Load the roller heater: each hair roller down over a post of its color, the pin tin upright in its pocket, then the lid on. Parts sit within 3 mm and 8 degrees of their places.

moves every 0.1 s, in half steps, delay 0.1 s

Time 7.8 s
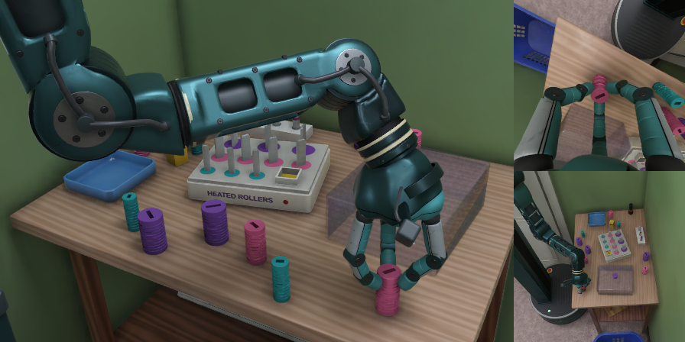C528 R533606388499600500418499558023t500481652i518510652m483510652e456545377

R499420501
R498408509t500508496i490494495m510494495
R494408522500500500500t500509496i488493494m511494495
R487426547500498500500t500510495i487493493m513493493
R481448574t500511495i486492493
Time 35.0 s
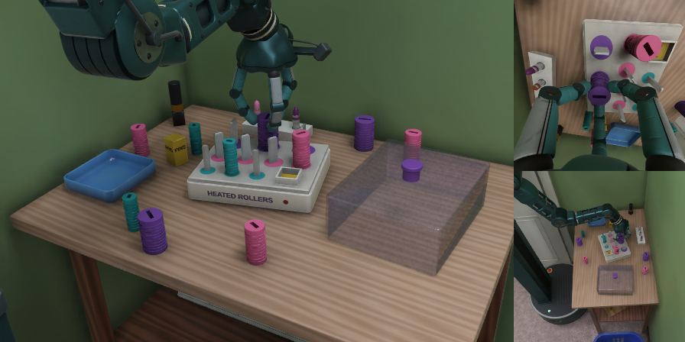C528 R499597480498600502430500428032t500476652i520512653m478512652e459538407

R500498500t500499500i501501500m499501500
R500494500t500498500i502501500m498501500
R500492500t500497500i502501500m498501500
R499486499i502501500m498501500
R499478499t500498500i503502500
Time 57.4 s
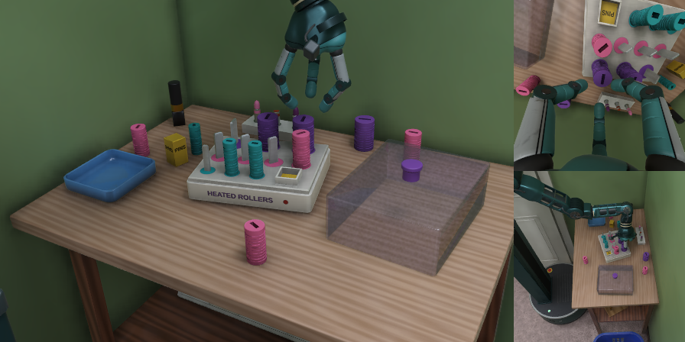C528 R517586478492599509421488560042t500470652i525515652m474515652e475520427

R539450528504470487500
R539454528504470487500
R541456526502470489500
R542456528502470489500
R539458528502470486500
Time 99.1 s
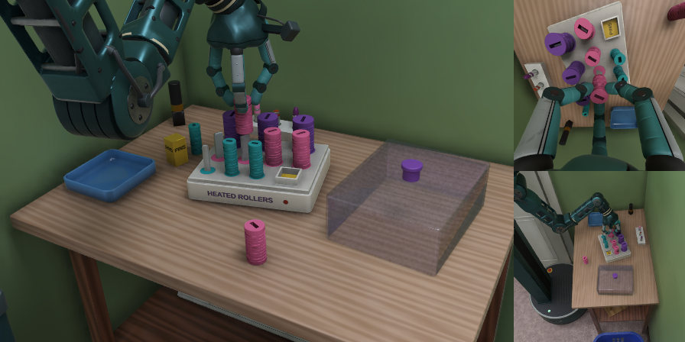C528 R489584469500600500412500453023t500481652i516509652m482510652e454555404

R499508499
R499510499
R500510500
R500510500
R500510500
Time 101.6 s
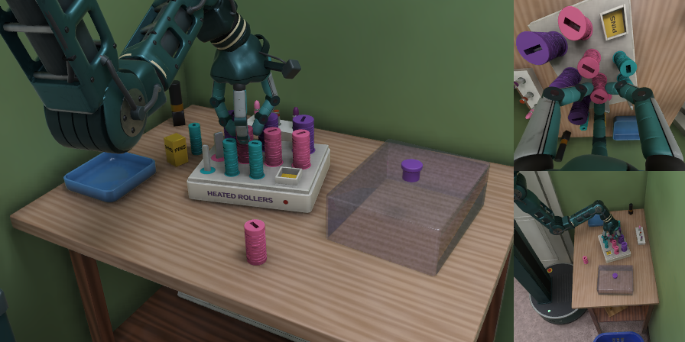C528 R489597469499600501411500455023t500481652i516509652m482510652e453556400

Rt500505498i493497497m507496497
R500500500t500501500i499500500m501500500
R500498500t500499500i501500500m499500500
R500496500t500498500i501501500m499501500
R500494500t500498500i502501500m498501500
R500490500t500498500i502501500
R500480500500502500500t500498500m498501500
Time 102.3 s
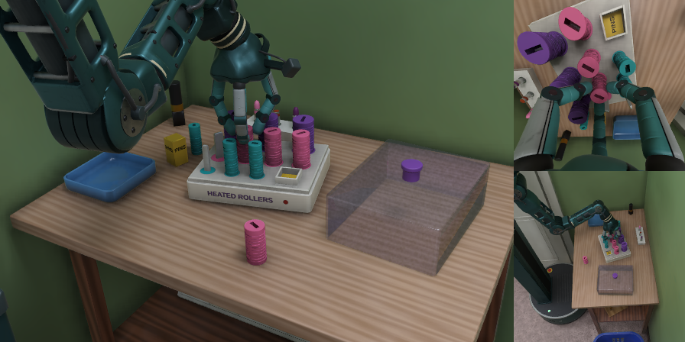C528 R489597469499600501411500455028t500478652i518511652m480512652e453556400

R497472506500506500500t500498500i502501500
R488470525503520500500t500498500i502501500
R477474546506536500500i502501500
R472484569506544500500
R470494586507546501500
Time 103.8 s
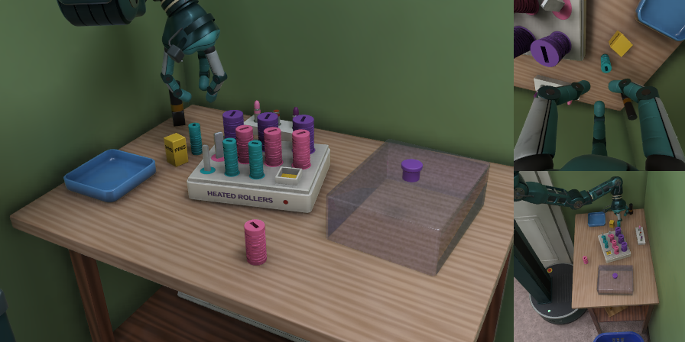C528 R467592501503599516427491568034t500475652i522513652m478513652e448531438

R488538489502522504500
R496528496500508503500
R500514497501502501500
hold
R500500500
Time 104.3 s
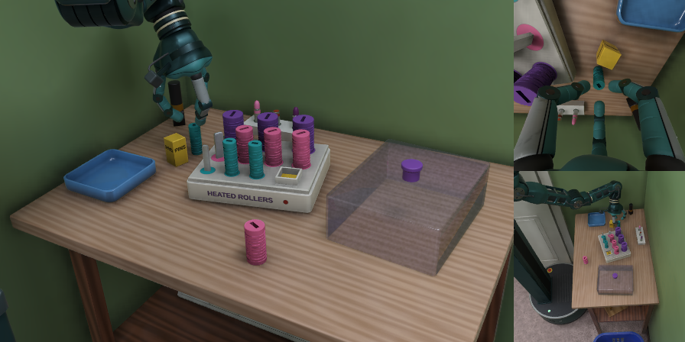C528 R464601498503598517441488580034t500475652i522513652m478513652e448532437

hold
hold
R500512503499500501500
R500524503t500503499i495497498m505497498
R501530501t500501500i499499500m501499500
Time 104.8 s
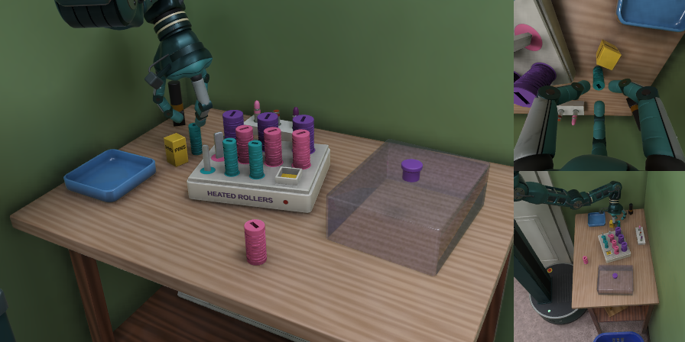C528 R464602499502598517441488580034t500475652i522513652m478513652e448531438

R501528501500502500500t500503499i496498499m504498499
R500520500t500500501i501501501m499501501
R500512500
R500506500
hold
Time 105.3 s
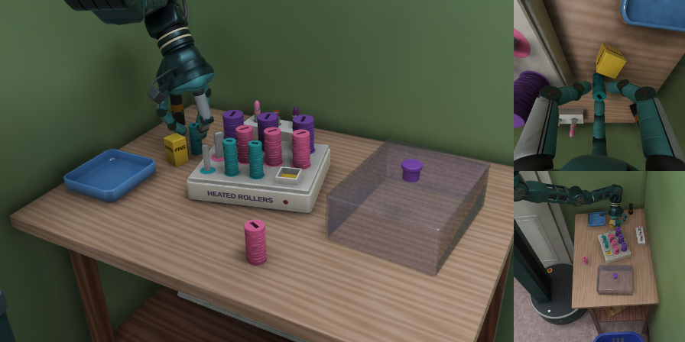C528 R464608499502599517442488581029t500477653i520511652m480511652e448527441

hold
Rt500504500i498499500m502499500
Rt500506500i496498500m504498500
Rt500506500i496497500m504497500
Rt500506500i496497500m504497500
Rt500506500i496497500m505497500
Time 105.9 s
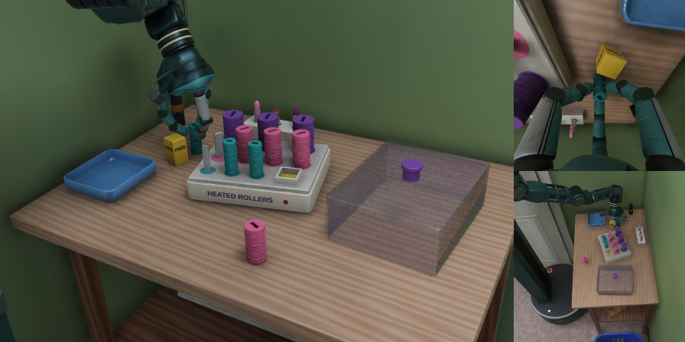C528 R464609499502599517442488581022t500482653i517510653m483510653e448527442

Rt500502499i499499499m501499499
Rt500505497i494496497m506497497
Rt500509495i488493494m511494494
Rt500512494i485492492m514492492
hold
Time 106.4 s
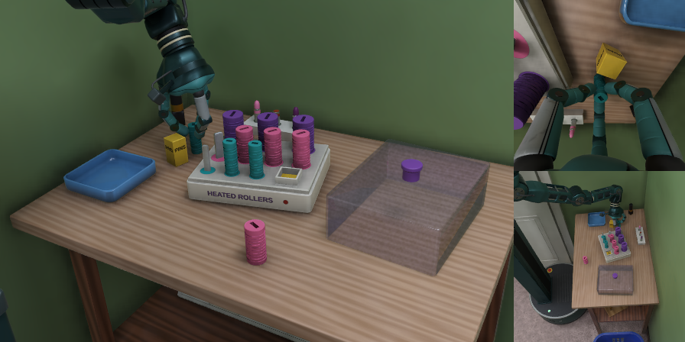C528 R464609499502599517442488581017t500485652i516509653m485509652e448527442

Rt500510495
Rm513493493
hold
R500498500
R501488501506500500500
R500476500511500499500
R498464496518500498500
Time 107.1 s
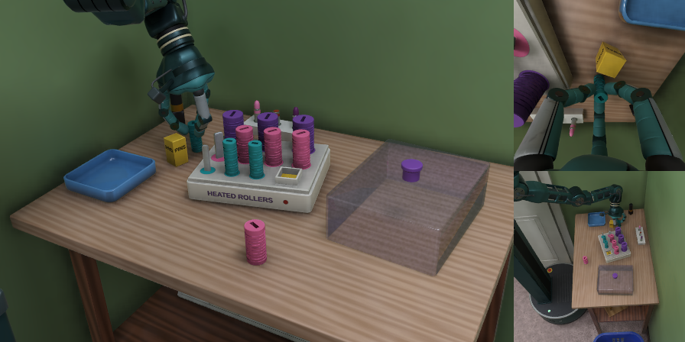C528 R464607499502598518442486580016t500485652i515509652m485509652e448529440

R498452496525500496500
R500444494530498497500
R500430497537498498500
R503418494541496497500
R506416484538486488500
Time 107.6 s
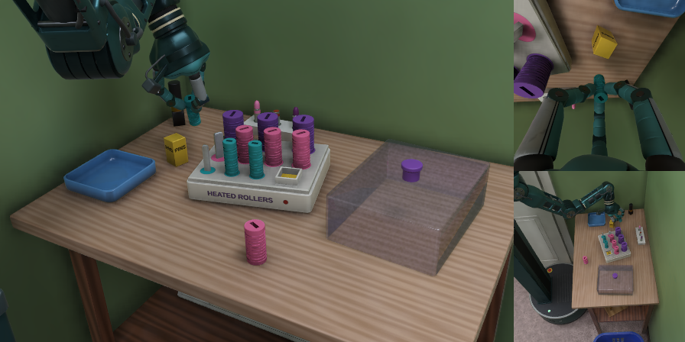C528 R464593499504591542441468574016t500485652i515509652m485509652e447545423

R509424473530474482500
R511444461517462478500
R515466451503456473500
R516486447490454472500
R516498447479454475500
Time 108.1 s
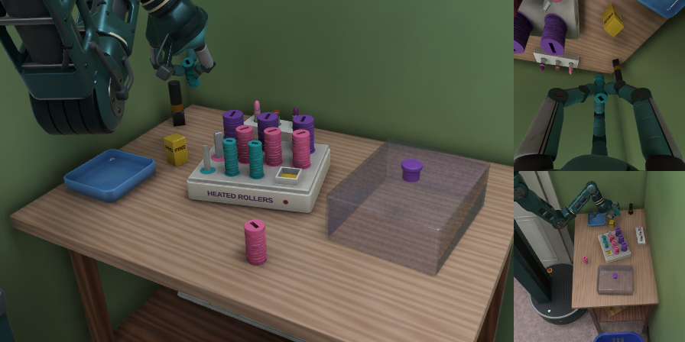C528 R467575490502579561419465547016t500485652i515509652m485509652e446555405

R513504447472456480500
R512506449467456486500
R512508449464456489500
R512510449463456490500
R510514450464456495500
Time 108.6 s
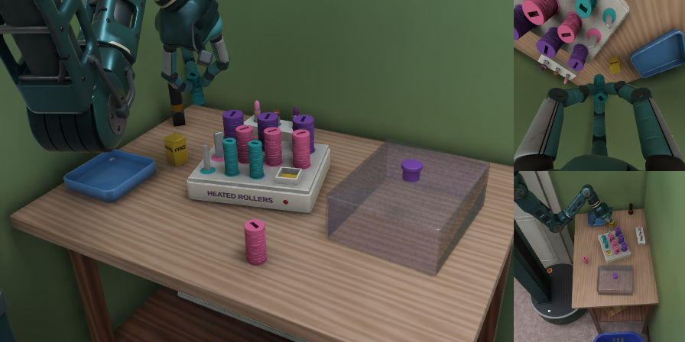C528 R470577475495592538401489513016t500485652i515509652m485509652e448557400

R511516453469458499500
R509520457476462500500
R508524467483470501500
R505524480489482501500
R502520491494492500500i485492492m513494494
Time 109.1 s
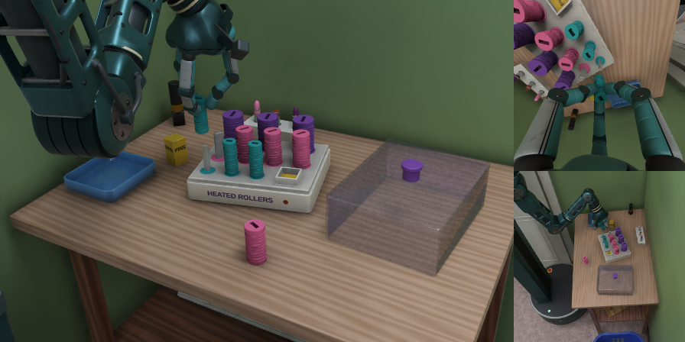C528 R473582462488599510403491479016t500485652i515509652m485509652e449557398

hold
Ri485492492m513494494
Rm513494493
R500500500i485492492m513494493
Rm513494493
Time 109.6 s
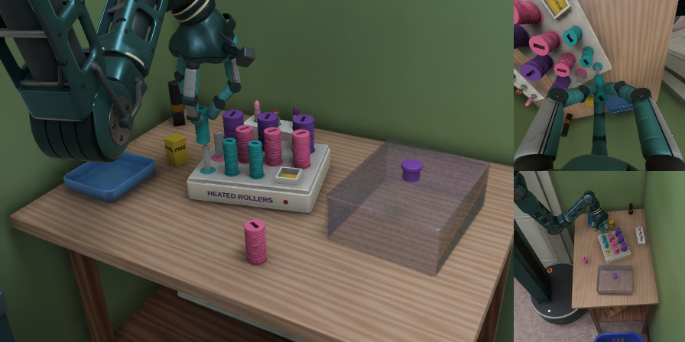C528 R473584461488599507404490476016t500485652i515509652m485509652e449558397

Ri485492492m513494494
Ri485492492m513494494
Ri485492492m513494494
Rm513494493
Rm513494493
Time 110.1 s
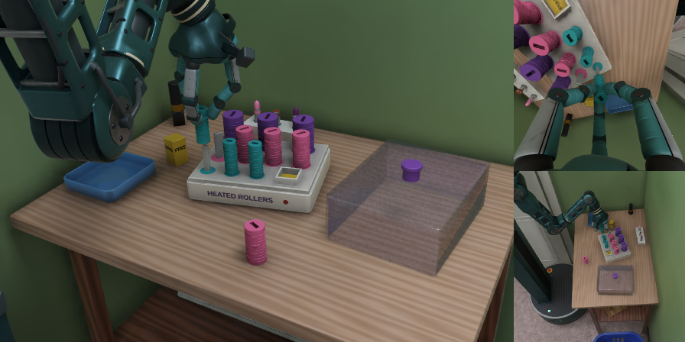C528 R473585461488599507403490476016t500485652i515509652m485509652e449558397

Rm514494493
R500502503497500500500i485492492m513494494
R502506504494500500500i485492492m513494494
R501508501496500499500i485492492m513494494
R500510500i485492491m514494493
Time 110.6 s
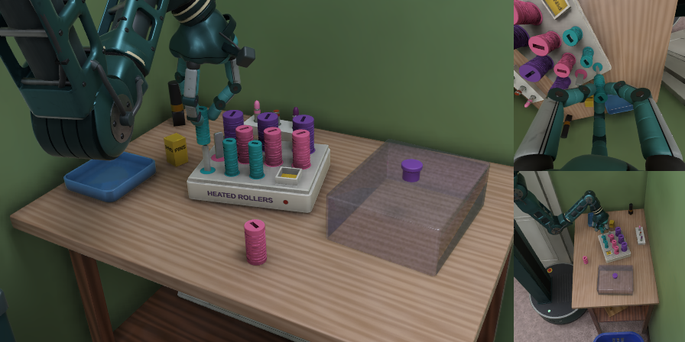C528 R473585461488599505403489476016t500485652i515509652m485509652e450557398

R500510500i485492491m514494493
R500510500i485492492m514494494
R500510500i486493492m514494493
R500510500i486493492m514494493
R500512500i485493492m514494493
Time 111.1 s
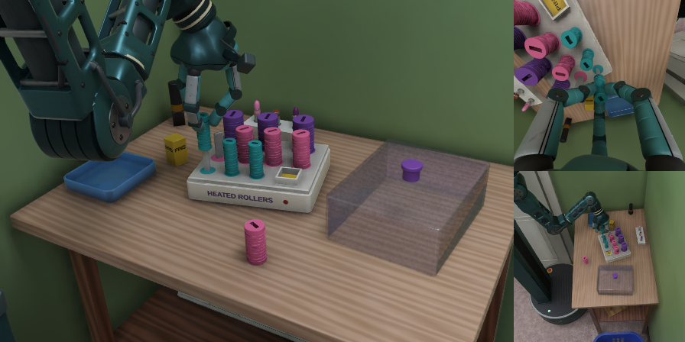C528 R474588462488599504403490476016t500485652i515509652m485509652e449557397

R500512500i485493492m514494493
R500510500i485493492m514494493
R500508500i485493492m514494493
R500510500i485493492m514494493
R500510500i485493492m514494493
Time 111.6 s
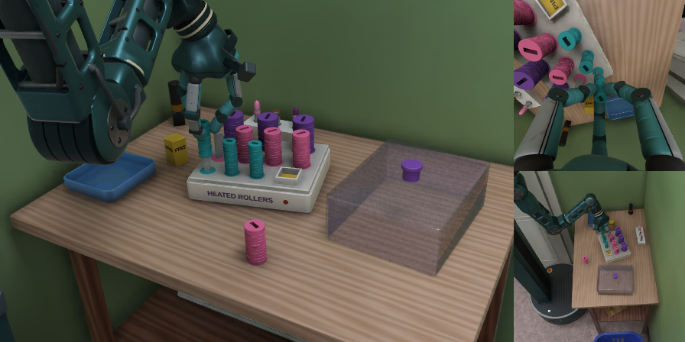C528 R474591462488599504403490476016t500485652i515509652m485509652e449558396

R500510500i485493492m514494493
R500510500i485493492m514494493
R500510500i485493492m514494493
R500510500i485493492m514494493
R500510500i485493492m514494493
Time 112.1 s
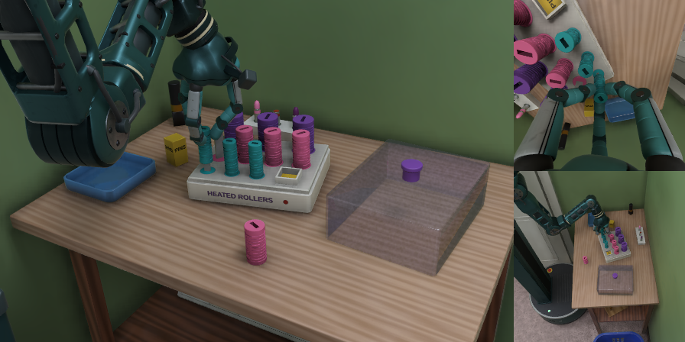C528 R474594462488599504403490476016t500485652i515509652m485509652e449558395

R500510500i485493492m514494493
R500510500i485493492m514494493
R501510499i485493492m514494493
R501510499i485493492m514494493
R500510500i485493492m514494493
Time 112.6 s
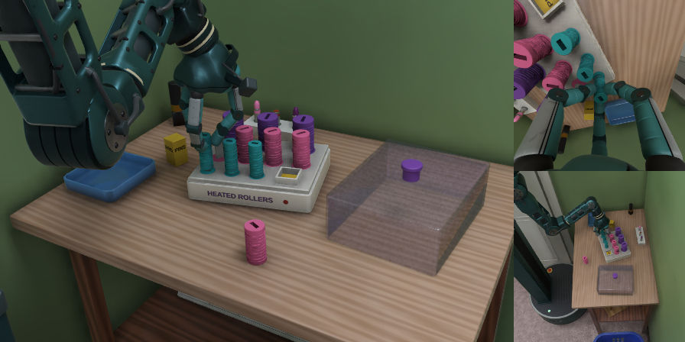C528 R474597462488599504403490476016t500485652i515509652m485509652e449558394

Ri485493492m514494493
Ri485493492m514494493
Ri485493492m514494493
Ri485493492m514494493
Rt500507497i489495494m510496495
R500498500t500502499i497498499m503499499
Rt500499500i501500500m499500500
R500496500t500499500m499501500
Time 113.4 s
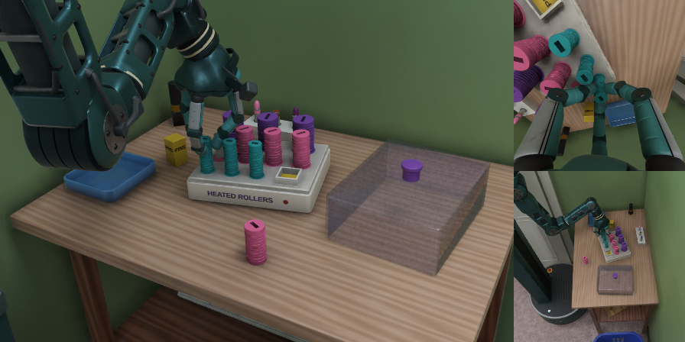C528 R474598462488599504403490476018t500484652i516509652m484509652e449558394

R500496500t500498500i501501500m499501500
R500494500t500498500i502501500m498501500
R500492500t500493500i505503500m495503500
R500494500t500491500i506504500m494504500
hold
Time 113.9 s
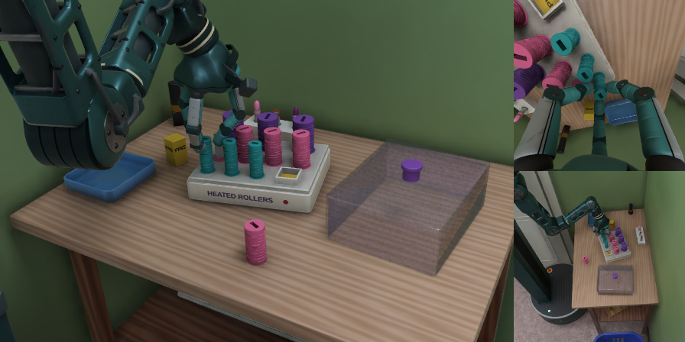C528 R474596462488599504403490476028t500479653i520511653m480511652e449558394

hold
hold
R500498500
R500488500e499486499
R500472500e499468499
R500460500e500458500
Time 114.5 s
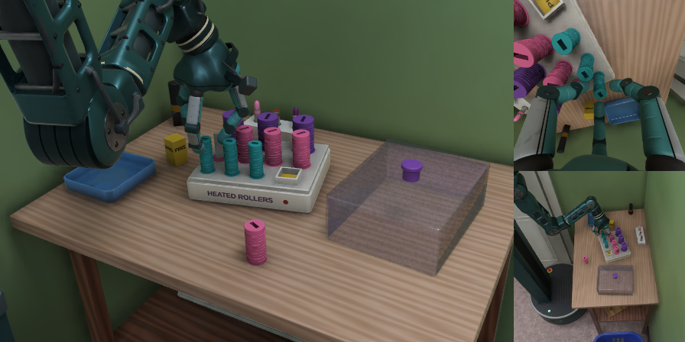C528 R474595462488599504403490476037t500473653i523514653m477513652e449557394

R499454499e500458500
R499454499e501458501
R500462500e500458500
R500476500e500468497
hold
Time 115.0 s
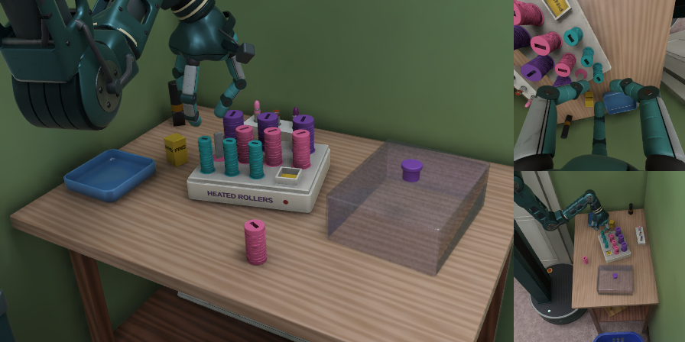C528 R473583462488599504403490476037t500473653i523514653m477514652e449546394

hold
hold
hold
hold
R504500493500506500500
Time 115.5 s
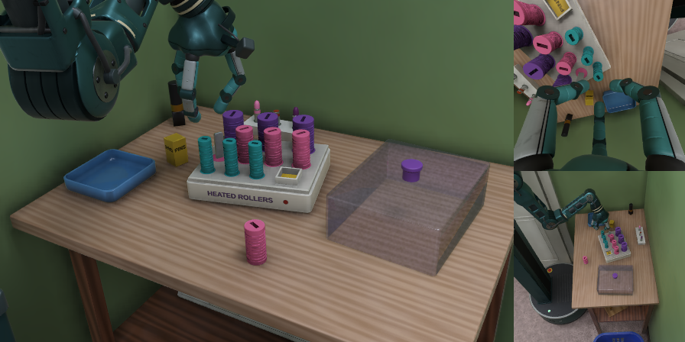C528 R473582462488599504403490476037t500473653i524514653m477514652e449544394

R508502483499512499500
R513504468496520499500
R518506457496530499500
R520506448497534497500
R522506444496536496500
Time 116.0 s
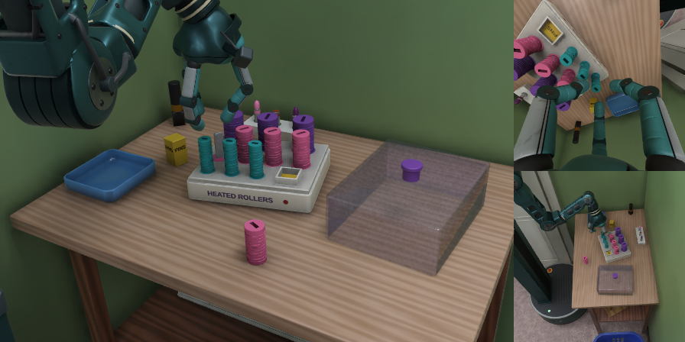C528 R477583454490599504401490495037t500473653i524514653m477514652e448545391

R523508442494536497500
R523508445494538497500
R523508445496538496500
R523508445496536496500
R522508444496536496500
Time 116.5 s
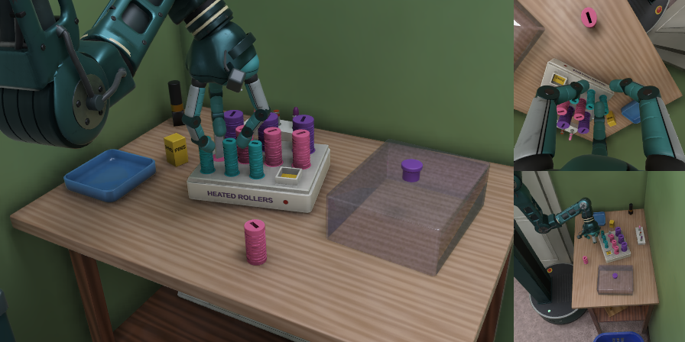C528 R484585438495600503405494530037t500473653i524514653m477514652e447546384

R520508445496536496500
R519512447497536497500
R522514449497536497500
R520522448497536497500
R519532452497536497500
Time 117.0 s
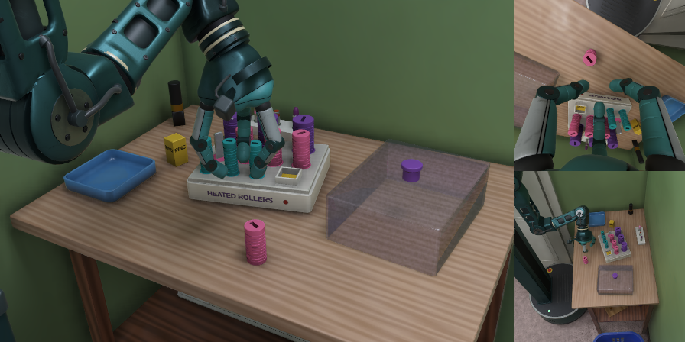C528 R490589423498600502421497561037t500473653i524514653m477514652e446547378

R515542460497530497500
R510548471497520497500
R506542484499512499500
R503528494
R500514500
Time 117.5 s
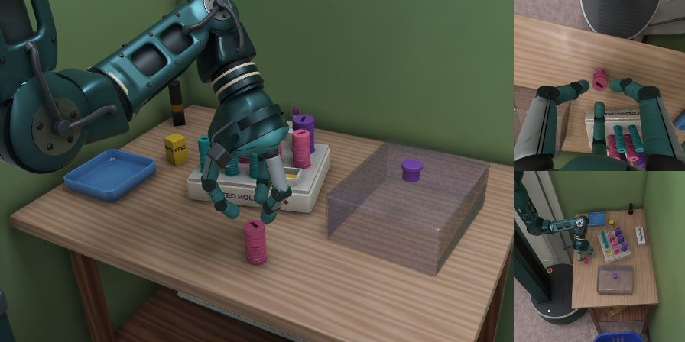C528 R493600415500600500436500576037t500473653i524514653m477514652e444547374

hold
R500500500
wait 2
R500510500
R499522501
R499526501499498501500
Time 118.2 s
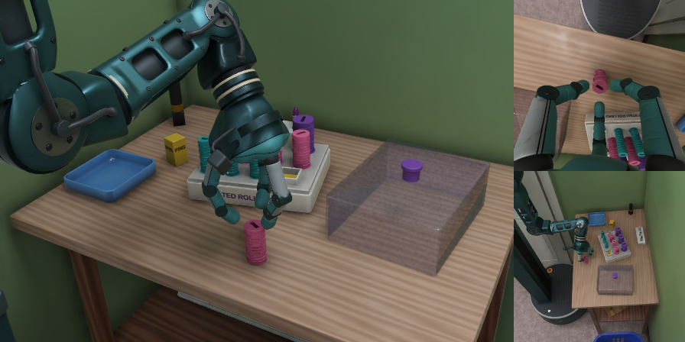C528 R493602415500600500435500576037t500473653i524514653m477514652e444547374

R500524500
R500518500
R500512500
hold
hold
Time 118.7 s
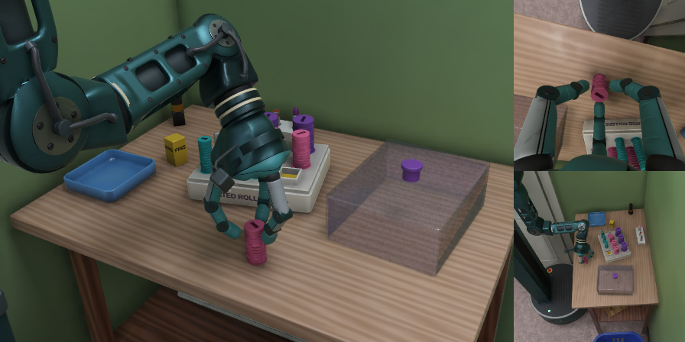C528 R493607415499600500435500576037t500473653i524514653m477514652e444547374

hold
Rt500505500i495497500m504497500
hold
Rt500505500i495497500m504497500
Rt500505500i495497500m505497500
Rt500505500i495497500
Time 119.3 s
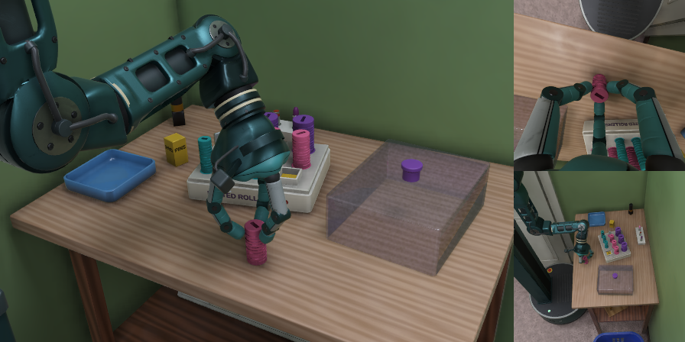C528 R493608415499600500435500576027t500479653i519511653m481511653e444547374

Rt500502499i497498499m502499499
Rt500506497i492495496m508496496
Rt500510495i487493493m513493493
Rt500511495i486492492m514492493
hold
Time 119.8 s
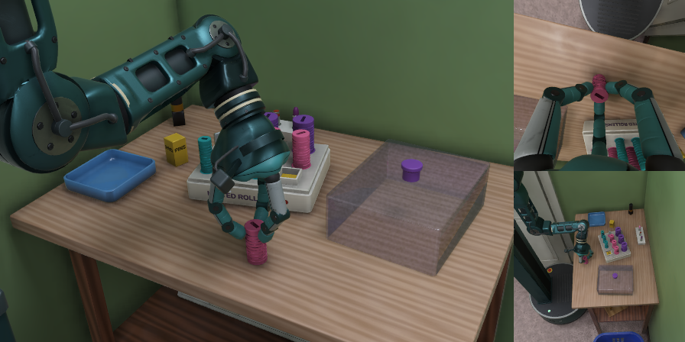C528 R493608415499600500435500576023t500481652i517510653m482510652e444547374

hold
R500486500501500499500
R500468500504500496500
R499442499510500495500
R499418499514500494500
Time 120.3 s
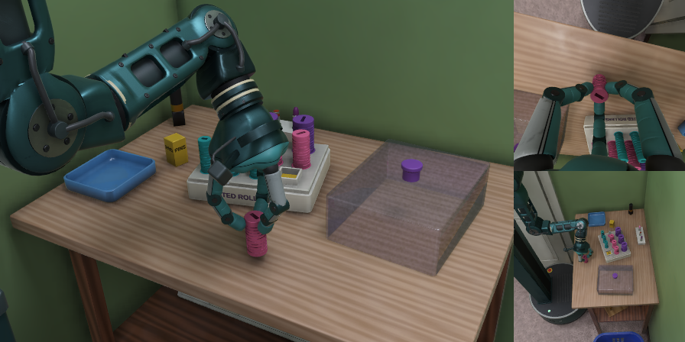C528 R493603415501600502435499576023t500481652i517510652m482510652e444547373

R499404504512494492500
R496404513512484492500
R494422533508468491500
R491448551502452491500
R487470564500444492500
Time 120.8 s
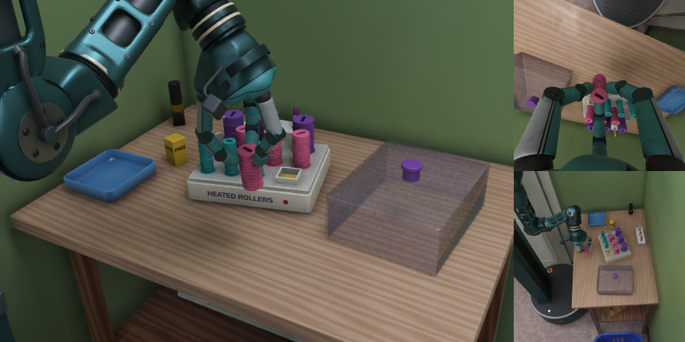C528 R492579420507599514422497563023t500481652i517510652m482510652e442547371

R485486567497442492500
R482496573495442493500
R481500577494444495500
R481502580493446496500
R480502582491448498500
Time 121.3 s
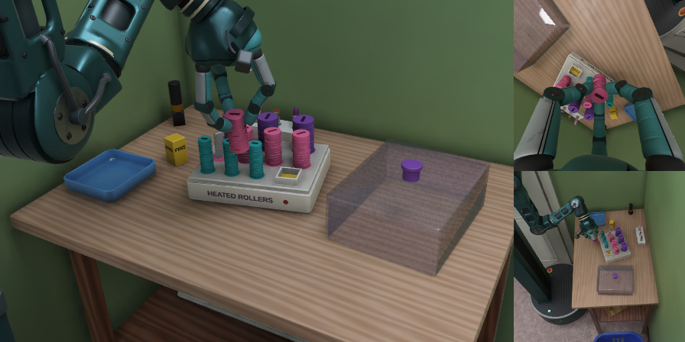C528 R487577440506599512401505513023t500481652i517510652m482510652e445547377

R478502583490448499500
R477504585489448501500
R478506583490448502500
R479508579492450503500
R483516566493456502500
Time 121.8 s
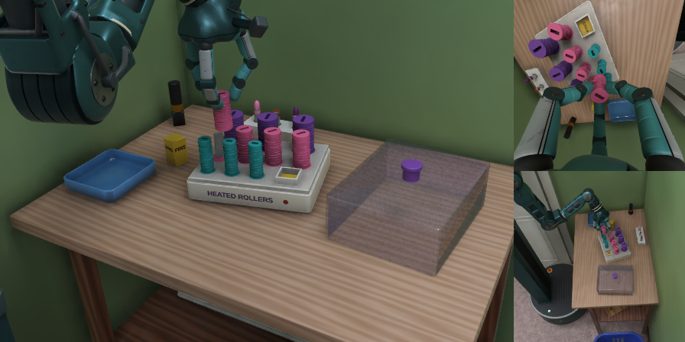C528 R480578463502600503407503463023t500481652i517510652m482510652e448544393

R487522550496466502500
R493522529497478503500
R496518513
R500512503501498501500
hold
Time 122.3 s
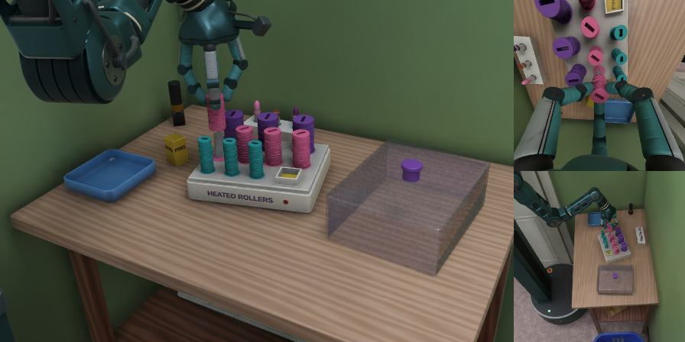C528 R478583473500600500418500443023t500481652i517510652m482510652e449542400

hold
hold
R500500500
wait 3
R500504500
R500508500499502499500
R500510500
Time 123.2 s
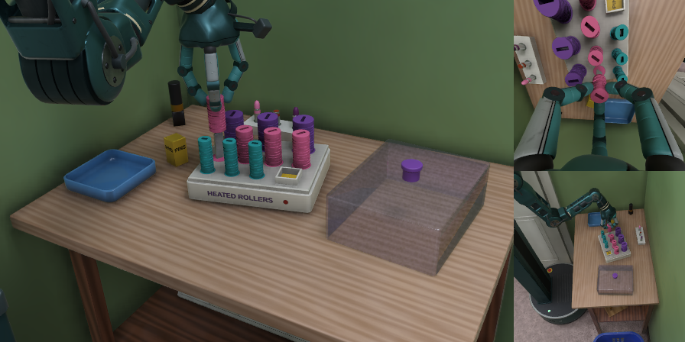C528 R478584473500600500418500443023t500481652i517510652m482510652e449542400

R499510501
R500510500
R500510500
R500510500
R500510500
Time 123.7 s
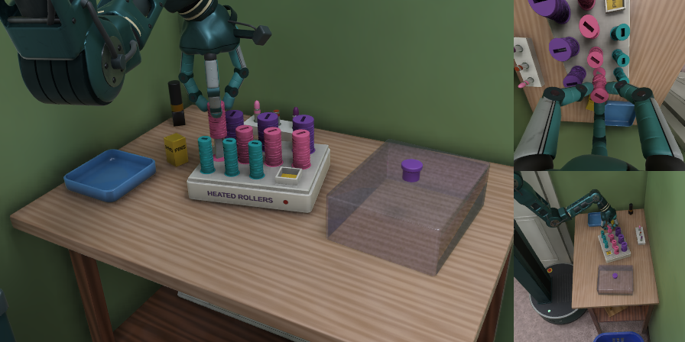C528 R478587473501600499417500444023t500481652i517510652m482510652e449542400

R500510500
R500510500
R500510500
R500510500
R500510500
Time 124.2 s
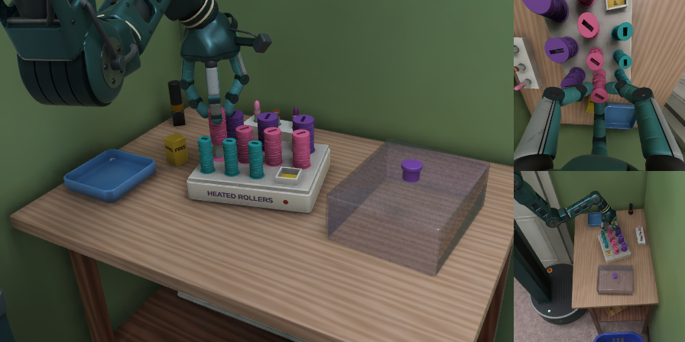C528 R478590473501600499417500444023t500481652i517510652m482510652e449542399

R500510500
R500510500
R500510500
R500508500
R500508500
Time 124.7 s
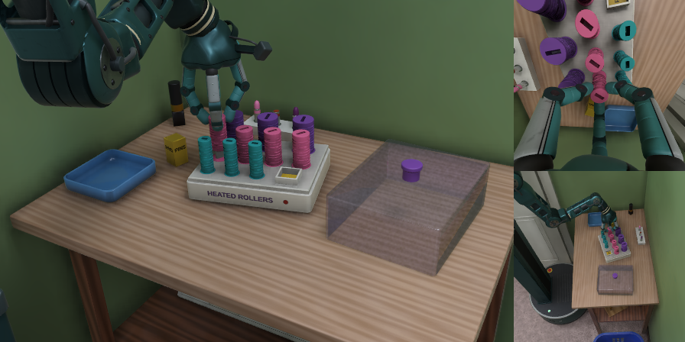C528 R478593473501600499417500444023t500481652i517510652m482510652e449543399

R500510500
R500510500
R500510500
R500510500
R500510500
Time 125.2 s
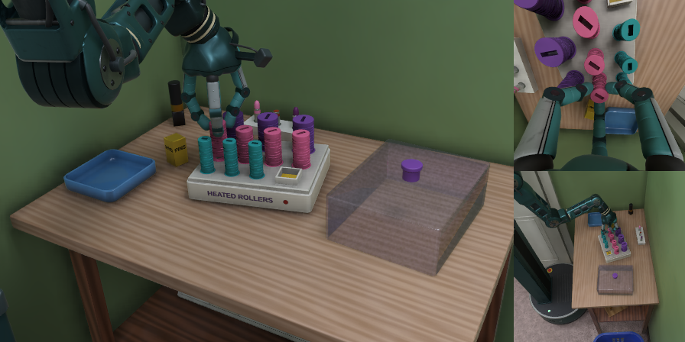C528 R478595473501600499417500444023t500481652i517510652m482510652e449543399

R500508500
hold
hold
Rt500508497i490494495m510493495
R500498500t500503499i496498499m503498499
Rt500499500i501500500m499500500
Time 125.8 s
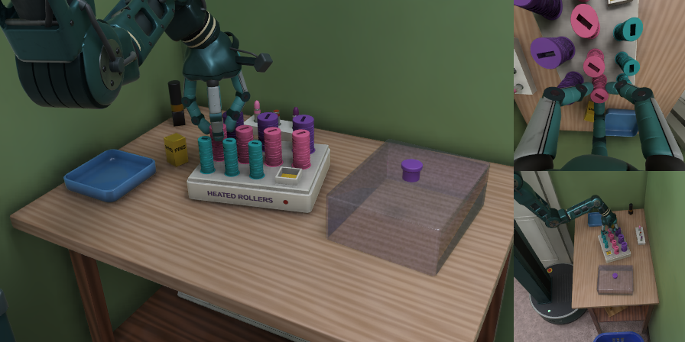C528 R478597473501600500417500444023t500480652i517510652m482510652e449543399

R500496500t500499500m499501500
R500492500t500498500i501501500m499501500
R500490500t500498500i502501500m498501500
R500482500t500495500i505503500m496503500
R496476502500498500500t500492500i507504500m494504500
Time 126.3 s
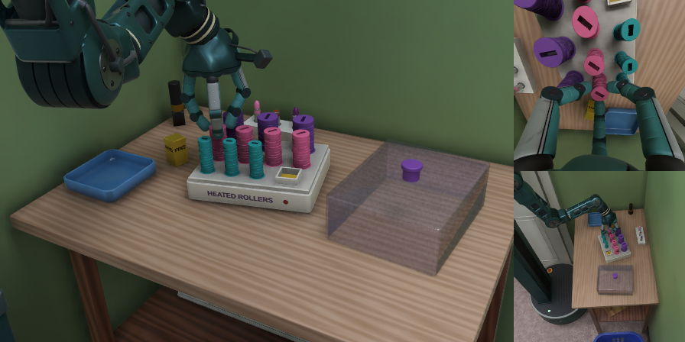C528 R478595473501600499417500444029t500477653i520511653m480512653e449543399

R488474510500488500500
R477476519500478500500
R469484525500472500500
R465492530500468500500
R460496532501466501500
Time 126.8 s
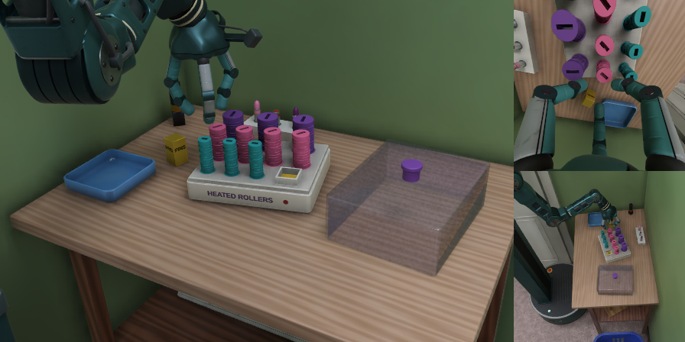C528 R472589477501600500428500430043t500470653i526515653m474515653e448542400

R460498532501466501500
R460504532500466500500
R460510532499466501500
R460522532500466503500
R465532530501470501500
